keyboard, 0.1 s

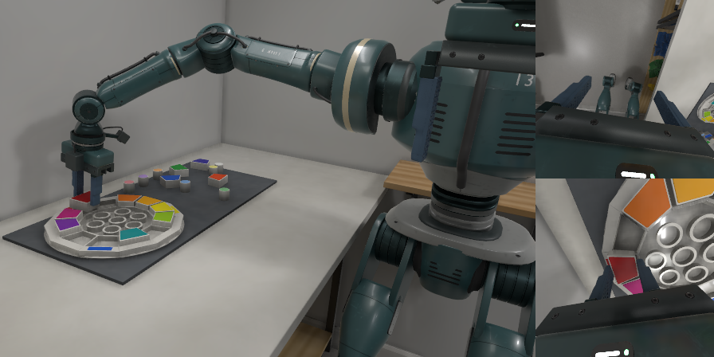R -386 378 896, -11 99 6, 89 12 -44, 41. L 198 88 343, 0 100 0, -85 0 52, 110. Base. Camera 1215, 2 32 95, 100 -7 0

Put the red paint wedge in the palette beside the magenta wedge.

R> a1 r4 s1 x9
